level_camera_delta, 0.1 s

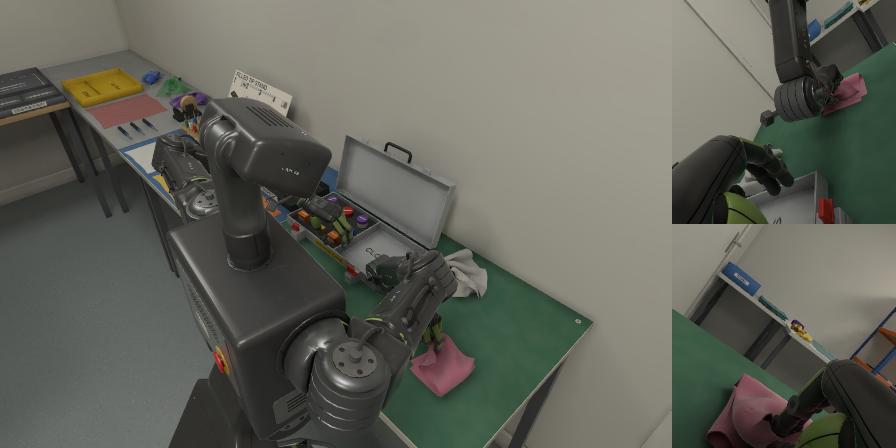R 218 900 661, 30 86 -41, 49 -51 -70, 0, tips 14 37 125, 23 46 124, 7 50 126, -10 43 56, -22 42 51. L -20 806 945, 30 94 -17, -81 35 47, 50, tips 15 -15 124, 24 -79 125, 6 -79 125, -10 -40 66, -22 -39 60. Base. Camera 937, -1 62 79, 100 2 0

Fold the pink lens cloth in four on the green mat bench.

R499503501500500500500t505534484i496487493m497484490r500499500l501499501 L500500500500500500499t500501500i500500500m500500500r500500499l500500500 B500500500
